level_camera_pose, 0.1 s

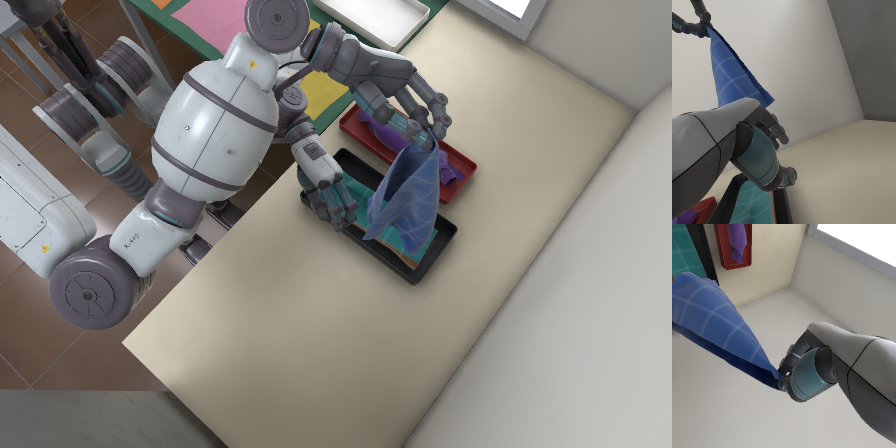R 127 571 338, 58 15 -80, 71 39 58, 0, tips 19 53 151, 29 67 154, 6 67 153. L -9 911 348, 23 74 -63, -57 63 53, 45, tips 21 -25 153, 30 -90 155, 6 -91 155. Base. Camera 1047, 0 94 34, 100 0 0
R532643335558515420571539558000t500500500i500500500m500500500 L498728337523574437443563553045t500500500i500500500m500500500 B500500500

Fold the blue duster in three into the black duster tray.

Rt504512496i500491497m500497499
